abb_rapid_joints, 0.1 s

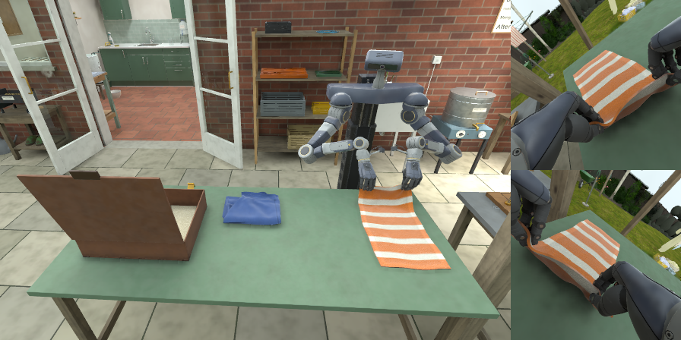R joints 47 49 -87 121 24 -86 57, 438 -87 890, 2 10 -99, 100 9 3, 0, tips 15 44 122, 20 58 126, 4 54 124, -13 50 122, -28 52 109. L joints 45 54 -84 119 30 -85 56, 447 84 903, 0 -11 -99, -99 13 -2, 0, tips 16 -40 125, 21 -52 126, 5 -51 126, -13 -47 122, -27 -49 110. Torso joints 550. Base. Camera 1671 -611 1744, -85 -5 -52, -5 100 -2
T_ROB_R: MoveAbsJ [47.5,48.9,-87.4,120.5,23.5,-85.7,57.2], vmax, fine, tool0;
T_ROB_R: g_MoveTo 0.0;
T_ROB_R: Set_thumb [15.1,43.8,121.9];
T_ROB_R: Set_index [19.9,58.1,125.9];
T_ROB_R: Set_middle [4.5,53.7,124.1];
T_ROB_R: Set_ring [-12.6,50.3,122.0];
T_ROB_R: Set_little [-28.0,52.0,109.3];
T_ROB_L: MoveAbsJ [45.5,53.6,-84.4,118.7,30.2,-84.5,56.4], vmax, fine, tool0;
T_ROB_L: g_MoveTo 0.0;
T_ROB_L: Set_thumb [15.5,-40.4,125.2];
T_ROB_L: Set_index [21.4,-51.9,126.1];
T_ROB_L: Set_middle [4.8,-51.0,125.9];
T_ROB_L: Set_ring [-12.7,-47.1,122.1];
T_ROB_L: Set_little [-27.2,-49.0,109.6];
Set_torso [549.7];
Set_base [0.0,0.0,0.0];

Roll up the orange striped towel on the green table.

T_ROB_R: MoveAbsJ [47.9,49.8,-86.0,120.1,26.5,-85.1,55.0], vmax, fine, tool0;
T_ROB_R: Set_thumb [18.2,66.9,109.8];
T_ROB_R: Set_index [19.7,39.9,118.7];
T_ROB_R: Set_middle [4.9,47.2,121.0];
T_ROB_R: Set_ring [-12.6,50.2,122.0];
T_ROB_R: Set_little [-27.9,52.0,109.3];
T_ROB_L: MoveAbsJ [46.1,52.8,-85.6,118.9,29.3,-84.2,56.5], vmax, fine, tool0;
T_ROB_L: Set_thumb [19.2,-75.0,107.9];
T_ROB_L: Set_index [19.0,-31.6,117.1];
T_ROB_L: Set_middle [5.0,-41.4,120.4];
T_ROB_L: Set_ring [-12.7,-47.0,122.1];
T_ROB_L: Set_little [-27.1,-49.0,109.6];
